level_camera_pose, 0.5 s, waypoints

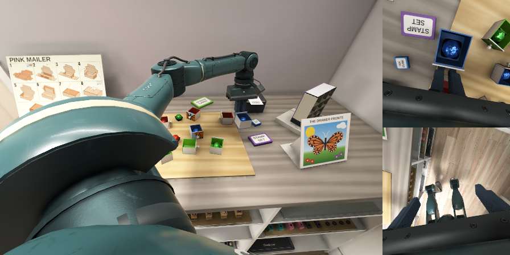R 370 153 32, 0 100 0, 55 0 -84, 110. L 198 402 558, 3 99 -14, -98 0 -18, 10. Base. Head 57 40. Camera 505, 0 65 76, 100 0 0
R593538258500600500555500416110 L550601389503599486402500482010 B500500500 E500500

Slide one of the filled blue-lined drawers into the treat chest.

L552596389508599488415500447000
